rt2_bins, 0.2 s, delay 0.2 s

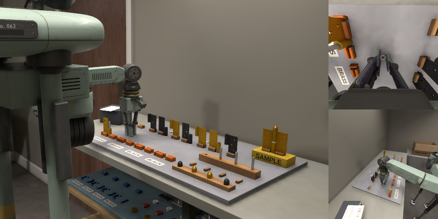R 673 225 33, 0 0 -100, 99 -10 0, 13. Base. Camera -294 -798 425, 74 64 -21, 66 -75 2

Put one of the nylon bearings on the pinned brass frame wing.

0 127 129 145 128 128 128 255 128 128 128
